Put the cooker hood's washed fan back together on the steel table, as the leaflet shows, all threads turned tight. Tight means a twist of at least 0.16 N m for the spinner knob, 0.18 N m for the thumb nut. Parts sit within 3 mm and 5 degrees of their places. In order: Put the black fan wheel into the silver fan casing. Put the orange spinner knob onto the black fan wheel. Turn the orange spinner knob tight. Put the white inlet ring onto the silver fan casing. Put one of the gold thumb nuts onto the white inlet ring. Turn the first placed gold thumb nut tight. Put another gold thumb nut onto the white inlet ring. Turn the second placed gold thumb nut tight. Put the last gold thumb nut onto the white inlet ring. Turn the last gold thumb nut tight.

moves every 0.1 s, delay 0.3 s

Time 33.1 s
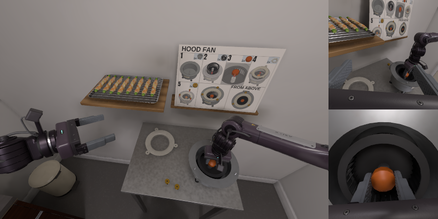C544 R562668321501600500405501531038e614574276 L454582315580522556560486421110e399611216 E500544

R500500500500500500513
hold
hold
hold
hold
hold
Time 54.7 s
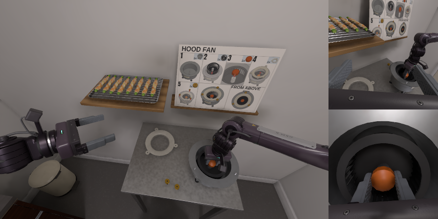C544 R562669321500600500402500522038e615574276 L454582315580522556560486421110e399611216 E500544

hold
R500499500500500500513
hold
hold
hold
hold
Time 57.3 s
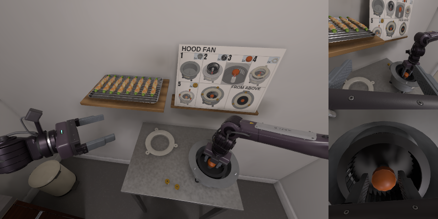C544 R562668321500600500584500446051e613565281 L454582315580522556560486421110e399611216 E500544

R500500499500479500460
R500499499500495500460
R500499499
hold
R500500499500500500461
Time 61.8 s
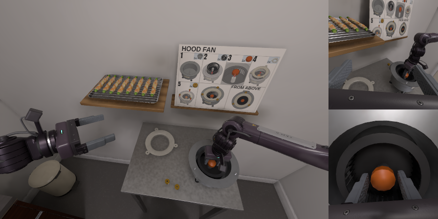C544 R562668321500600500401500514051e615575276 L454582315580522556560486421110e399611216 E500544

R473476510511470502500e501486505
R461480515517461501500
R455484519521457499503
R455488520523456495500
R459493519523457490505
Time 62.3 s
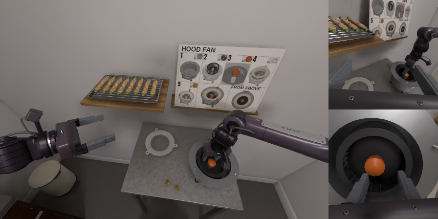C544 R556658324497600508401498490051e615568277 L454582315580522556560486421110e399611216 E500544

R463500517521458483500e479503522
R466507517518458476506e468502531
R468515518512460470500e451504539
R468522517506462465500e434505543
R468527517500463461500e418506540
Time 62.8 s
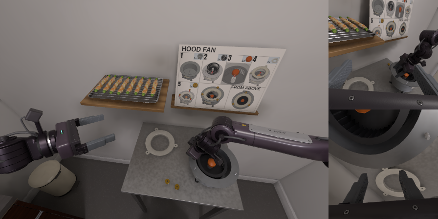C544 R533653335491591541442529424056e609569284 L454582315580522556560486421110e399611216 E500544

R468529517495465460500e408507530
R472527515491469464500
R476525513488473467500
R482525511488477472500
R490524509490480479500
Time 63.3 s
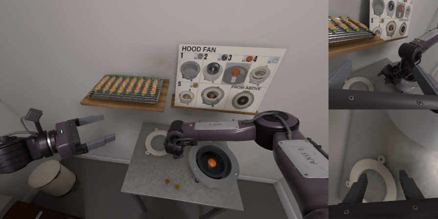C544 R516666344515586549533542416057e572572304 L454582315580522556560486421110e399611216 E500544

R497518506494486486500
R501508502497493494500
R502502500
hold
hold
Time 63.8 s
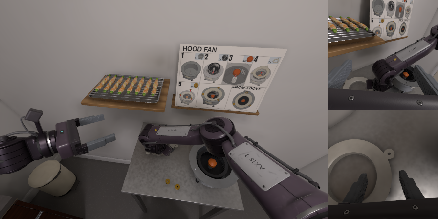C544 R508678351536582544575503434057e540578301 L455582315580522556560486421110e400611216 E500544

hold
hold
R501499497
hold
hold
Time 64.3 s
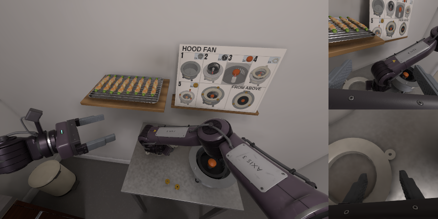C544 R507679352536582544577500436057e539578301 L455582315580522556560486421110e400611216 E500544

hold
hold
R505510504
R507520508500501500500
R507522507e494519490
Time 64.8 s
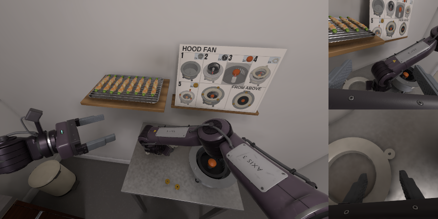C544 R507679351536582544577500436057e539578301 L455582315580522556560486421110e400611216 E500544

R506518505
R505510502
R502502500
hold
R501499498501500500460
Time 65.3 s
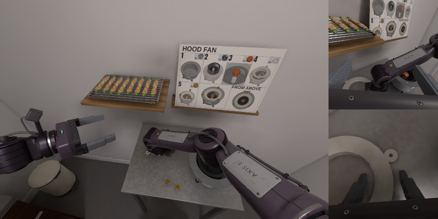C544 R510689355537582543576499436057e537585298 L455582315580522556560486421110e400611216 E500544

R501499499501500500460
R501499499500500500460
hold
R501499498500500500460
R501499498500500500460
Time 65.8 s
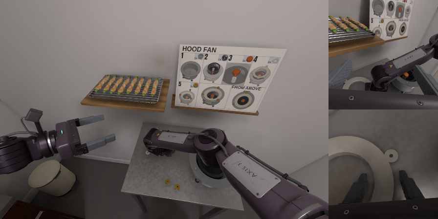C544 R510689355537582544577500436057e537586297 L455582315580522556560486421110e400611216 E500544

hold
hold
hold
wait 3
R502499500
hold
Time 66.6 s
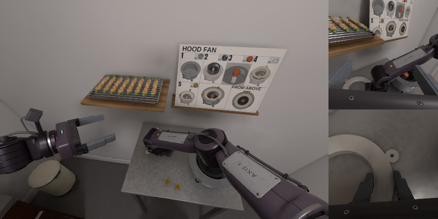C544 R510689355537582544577500436036e537585297 L455582315580522556560486421110e400611216 E500544

R502499499
hold
hold
R502486498500498500500
R504472498500494500500
R511464499500488500500
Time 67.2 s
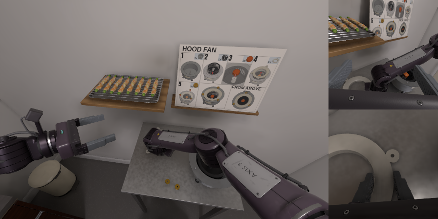C544 R510689355537582544577500436036e537585297 L455582315580522556560486421110e400611216 E500544

R518462497500483500500
R524460496500479500500
R530458494500477500500
R534459492500475501500
R536463490500473501500e572456485
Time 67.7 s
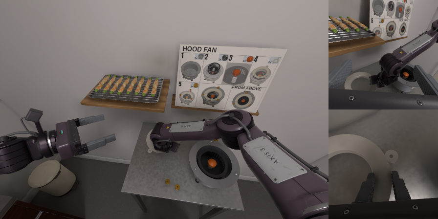C544 R515673354527582551589500454030e552573305 L455582315580522556560486421110e400611216 E500544

R539468488500472500500e574462472
R543473487499471500500
R545480487499470501500
R546486486500469501500e565488441
R547493485501468501500e559508435
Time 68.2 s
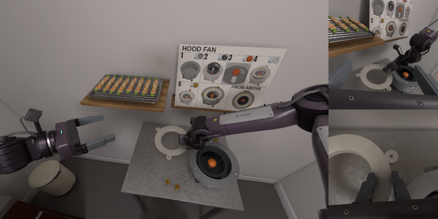C544 R534653349499582557600499502030e589549300 L454582315580522556560486421110e399611216 E500544

R544498488501470501500e547518437
R526500493501482501500
R508500498
hold
hold
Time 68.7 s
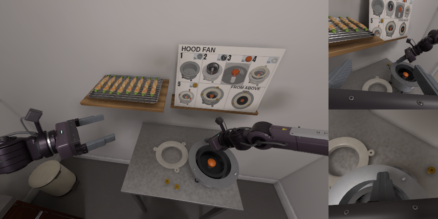C544 R558649344469582548584500554000e622546270 L454582315580522556560486421110e399611217 E500544

hold
hold
hold
hold
R488501498500501500500e497504507
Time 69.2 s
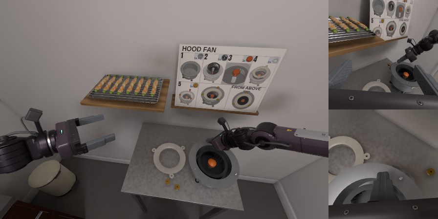C544 R558649343468582547583500556000e624547266 L454582315580522556560486421110e399611216 E500544

R474503496500503500510e494509513
R462506493500505500508e489515523
R454508493500507499521e484520529
R451509492501509499500
R450511491501510499532
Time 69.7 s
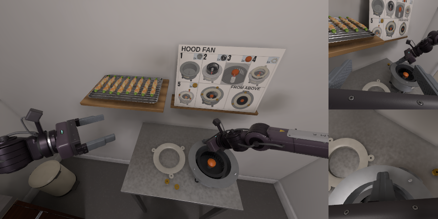C544 R553650343469582548584500554000e622549269 L454582315580522556560486421110e399611216 E500544

R451513492501510499500
R452514492501510499540
R452517492501510499532
R452519492501510500523
R452521491500509500500e445533520
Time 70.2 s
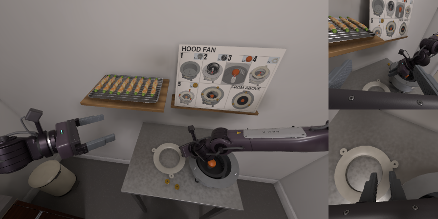C544 R524657338480582554593498537027e607559288 L454582315580522556560486421110e399611216 E500544

R454523491500509501500e445532513
R457525493500508502500e450532505
R463526496500507501500
R476524500500505501500
R488519502500504501500
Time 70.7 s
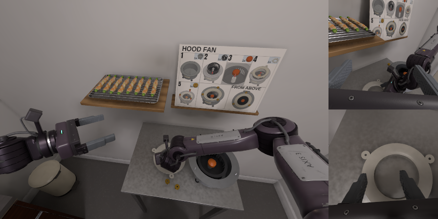C544 R498669334490582557598498520058e579576301 L454582315580522556560486421110e400611216 E500544

R497510502500502501500
R501503500
hold
hold
R501511503
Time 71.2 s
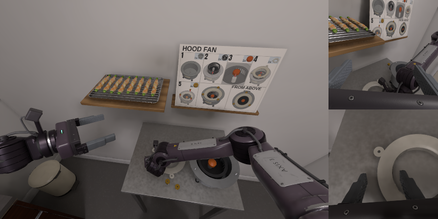C544 R488679335493582557599499513058e564586300 L455582315580522556560486421110e400611216 E500544

R501523507
R501524508
R501519507500499501500
R501510503
hold
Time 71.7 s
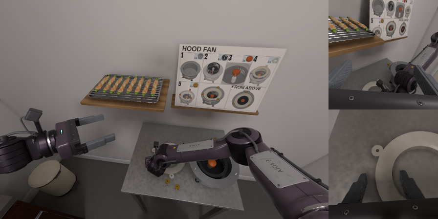C544 R488684337493582557599500513058e562587300 L454582315580522556560486421110e400611216 E500544

R501499499
R501499499500500500460
R501499499500500500460
R500499499500500500460
hold
R501499499
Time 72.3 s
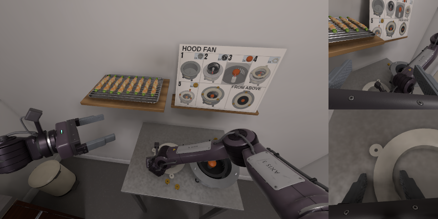C544 R488689339492582557599500514058e560588299 L455582315580522556560486421110e400611216 E500544

R502499499500500500460
R501499499500500500490
R501499499500501500490
R501499499500501500490
hold
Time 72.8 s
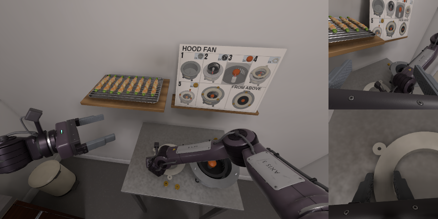C544 R488689339492582557599500514036e560588299 L455582315580522556560486421110e400611216 E500544

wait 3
R500488499500499500500
R500477499500498500500
R500471500500497500500
R498469499500495500500
R497463499501493500500
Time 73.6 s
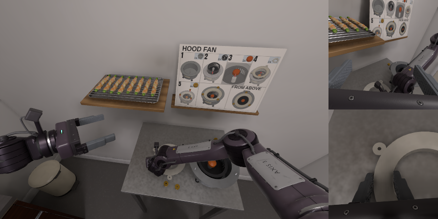C544 R488687338492582557599500513036e561588299 L455582315580522556560486421110e400611216 E500544

R496458498501491500500
R501453496500489499500e516473507
R508451492500487499500
R522458486500486499500
R536470480500485499500
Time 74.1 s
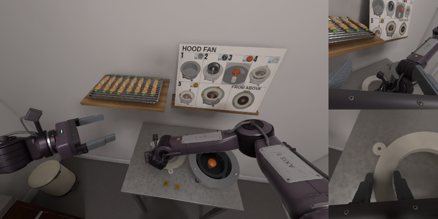C544 R487671338486582556597501523036e568579303 L455582315580522556560486421110e400611216 E500544

R544480477500486500500
R547488476500487500500
R548493475500487500500
R548495475500488500500
R549496475500489500500e552487448
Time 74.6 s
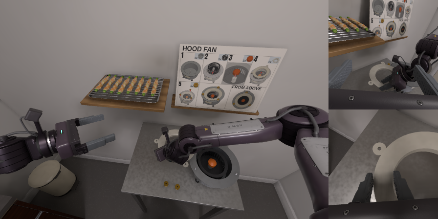C544 R500649331472582550587500549036e591563299 L455582315580522556560486421110e400611216 E500544

R549498475500489500500e546491440
R548499476500489500500e539500432
R549501476500489500500
R548503475500489500500
R543506477501489500500
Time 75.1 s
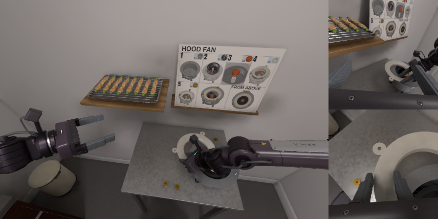C544 R526647317461582542574500568036e621556272 L454582315580522556560486421110e399611216 E500544

R529513485501491499500
R514518493500495499500
R504512498500498499500
hold
R500499499
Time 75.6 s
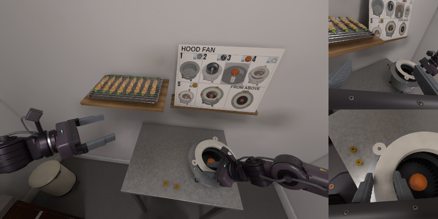C544 R548650307453581534559500581036e631556241 L454582316580522556560486421110e398611217 E500544

hold
hold
hold
R499499500
R498499500
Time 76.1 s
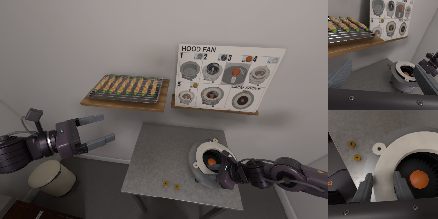C544 R550653306453582533557500582036e631557241 L454582315580522556560486421110e399611216 E500544

hold
hold
hold
R500501497500494499500
R500503497500489498500
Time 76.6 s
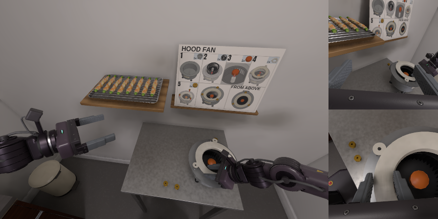C544 R550653306453582533557500582036e631557241 L454582315580522556560486421110e399611216 E500544

R500504498501492498500
R500505499501497499500
R500508498
R500510498500500500500
R500506499
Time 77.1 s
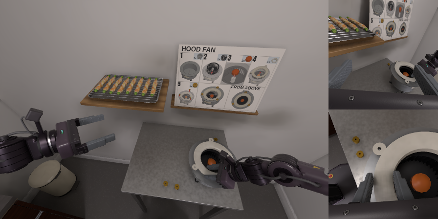C544 R549655305451583528548499588036e631557243 L454582315580522556560486421110e399611216 E500544

hold
hold
R500500499500500500512
hold
hold
hold
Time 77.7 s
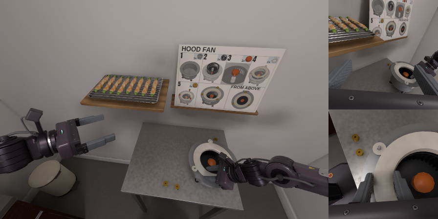C544 R550658305450582527547500588036e631557246 L454582315580522556560486421110e399611217 E500544

hold
hold
hold
hold
R500489497501499498500
R498480495502497496500
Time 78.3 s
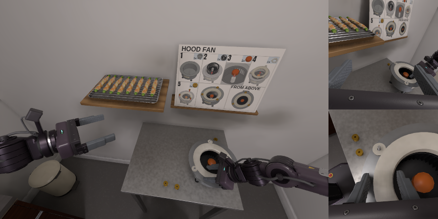C544 R550658305450582527547500588047e631557246 L454582315580522556560486421110e399611217 E500544

R480484494508495488500
R462495492512493480496
R458503492509491478500e480515570
R463508493504491480500e466522575
R467514493500491481500e452530575
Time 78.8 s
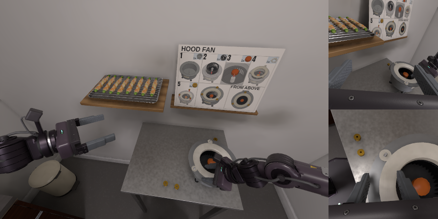C544 R546653304457585530543491590048e630557246 L454582315580522556560486421110e398611217 E500544

R470525495493490482497e439531572
R472534496486489484500e432525561
R475540496481489486500
R479542496481489489500
R487535497487491493500
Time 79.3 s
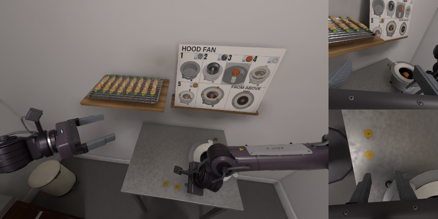C544 R525662300487596525516477596042e610569284 L454582315580522556560486421110e399611216 E500544

R494525498494495497500
R499513498498498499500
hold
hold
hold
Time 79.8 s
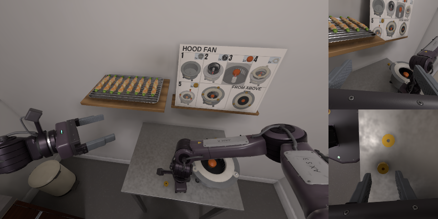C544 R518680299500600501499499600042e585579297 L454582315580522556560486421110e400611216 E500544

hold
hold
R502500500
hold
hold
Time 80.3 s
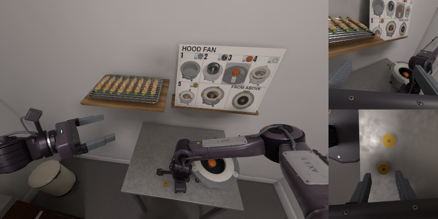C544 R517681299500600500499500600042e584580298 L454582315580522556560486421110e399611216 E500544

hold
hold
R500512499500503500500
R500525498500505500500
R501527498500504501500
R501521499
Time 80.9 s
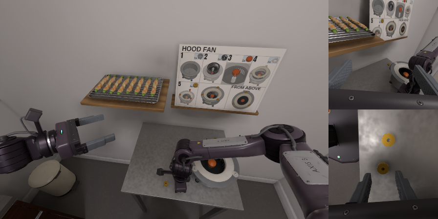C544 R518681300500600500499500600042e584580298 L454582315580522556560486421110e399611216 E500544

R501511500
R501503499500500500500
hold
R501499499500500500460
R501499499500500500460
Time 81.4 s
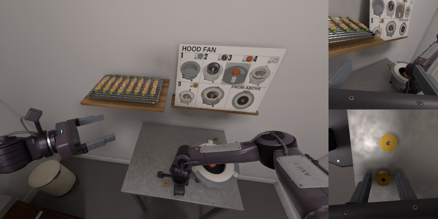C544 R517692299500600500504500600042e582586296 L454582315580522556560486421110e399611216 E500544

R501499499500500500460
hold
hold
R501500499500500500472
hold
hold
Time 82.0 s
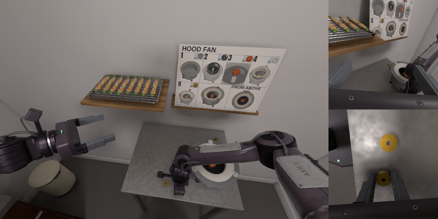C544 R518692299500600500504500600028e582586296 L454582315580522556560486421110e399611216 E500544

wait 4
R501489500501499500500
R502476501502497500500
R504464504506492502500
R508457508510487503500
R513453511514484504500
R517452514515482504500
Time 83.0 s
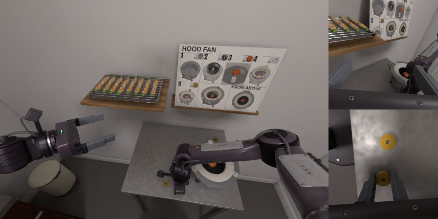C544 R518687300500600501502499600024e584583297 L454582315580522556560486421110e399611216 E500544

R519453514511480501500
R521455513505478498500
R525461511494476494500
R527468508486476491500
R523479505485481491500e497476505
